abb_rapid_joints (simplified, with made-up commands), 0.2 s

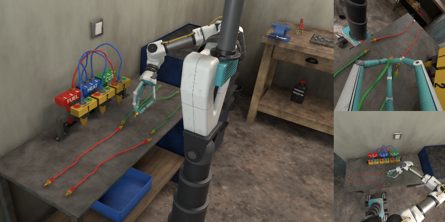R joints 71 74 -95 107 125 -57 -3, 418 -247 88, -12 69 -71, 97 24 7, 8, tips 0 -11 198, 9 6 197, -9 6 199. Torso joints 438. Base. Camera -289 877 929, 38 -76 -53, -87 -49 8
MoveAbsJ [70.6,73.6,-94.7,106.8,125.2,-57.1,-2.7], v10, fine, tool0;
g_MoveTo 8.5;
Set_thumb [0.0,-10.7,198.2];
Set_index [9.3,5.8,196.6];
Set_middle [-8.6,5.7,198.9];
Set_torso [438.5];
Set_base [0.0,0.0,0.0];

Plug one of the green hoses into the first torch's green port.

MoveAbsJ [81.6,68.5,-97.4,116.4,109.9,-64.8,40.9], v300, fine, tool0;
g_MoveTo 22.7;
Set_thumb [0.0,13.3,188.2];
Set_index [-12.7,-6.2,186.6];
Set_middle [20.4,-18.3,180.9];
Set_base [-0.1,0.0,0.0];
